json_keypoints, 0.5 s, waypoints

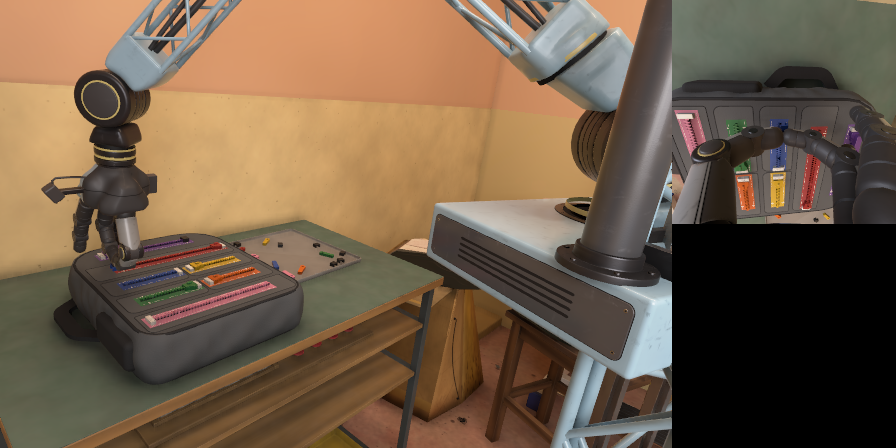R 489 634 853, 9 3 -100, 94 33 10, 0, tips 0 -12 158, 30 94 176, 0 8 161, -30 95 176. Base. Camera -307 629 1184, 85 -44 -30, -43 -90 9
{"arm": {"points": [477.3, 630.3, 972.3, 479.2, 631.1, 851.9, 497.9, 637.6, 853.9], "thumb": [0.0, -12.2, 158.3], "index": [30.3, 94.4, 176.1], "middle": [0.0, 7.7, 160.7], "ring": [-30.3, 95.5, 176.3]}, "base": [0.0, 0.0, 0.000]}

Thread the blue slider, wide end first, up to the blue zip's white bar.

{"arm": {"points": [469.1, 641.4, 958.6, 470.8, 643.1, 838.2, 489.5, 649.9, 840.2], "thumb": [0.0, -6.1, 154.1], "index": [30.3, 94.7, 176.2], "middle": [0.0, -3.0, 154.7], "ring": [-30.3, 95.6, 176.2]}, "base": [0.2, 0.0, 0.000]}
